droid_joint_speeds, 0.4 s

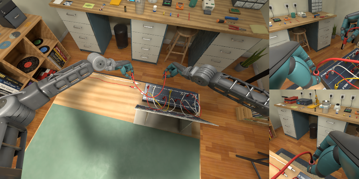R joints 74 62 -92 105 67 -30 62, 582 -188 274, 0 53 -85, 100 1 0, 2, tips 16 35 125, 16 59 126, 7 45 63, -10 43 55. L joints 68 37 -81 86 95 -41 16, 578 20 272, -29 -45 -85, -84 55 0, 2, tips 15 -35 124, 16 -59 126, 6 -45 63, -11 -43 56. Torso joints 515. Base. Head 0 65. Camera 221 -1 837, 42 0 -91, 0 -100 0

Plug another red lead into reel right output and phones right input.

[0.00, 0.00, 0.00, -0.01, 0.01, 0.00, -0.01, 1.00, 0.000, 0.000, 0.000, 0.000, 0.000, 0.000, 0.000, 0.000, 0.000, 0.000, 0.000, 0.000, 0.00, -0.01, 0.00, -0.01, 0.00, 0.00, -0.01, 1.00, 0.000, 0.000, 0.000, 0.000, 0.000, 0.000, 0.000, 0.000, 0.000, 0.000, 0.000, 0.000, 0.000, -0.048, -0.199, 0.100, 0.00, 0.00]
